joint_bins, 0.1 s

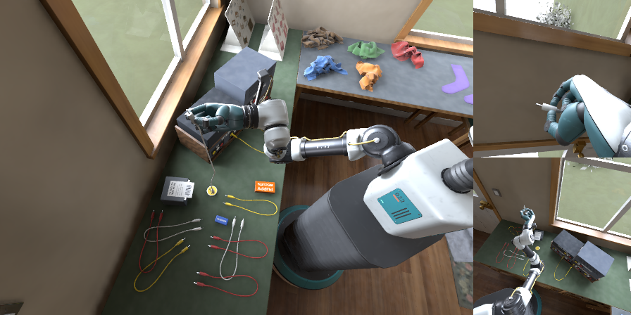R joints 44 32 123 8 -74 142, 550 -370 642, 88 32 35, 45 -81 -38, 1, tips 17 35 106, 19 57 108, 7 45 64, -10 43 57, -22 42 51. Torso joints 366. Base. Camera 592 -38 1054, -22 -43 -88, -92 40 3

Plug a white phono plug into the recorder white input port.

128 128 130 128 127 129 0 128 128 128 128 128 128 128 128 128 128 128 128 128 128 128 128 124 130 125
